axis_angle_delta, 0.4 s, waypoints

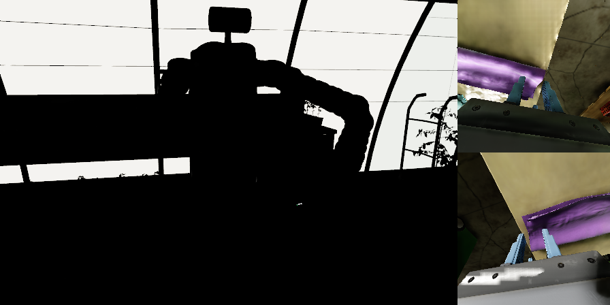R 956 12 858, -6 22 -97, -99 7 8, 35. L 964 95 858, -9 -20 -97, 99 -7 -8, 35. Base. Camera 1752 -375 1282, -95 22 -23, 22 98 1

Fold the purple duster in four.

right position: 0.1 -0.1 -3.8; rotation: -0.77 0.16 0.62 0.8
left position: 0.6 -0.2 -3.7
base: 0.0 0.0 0.0
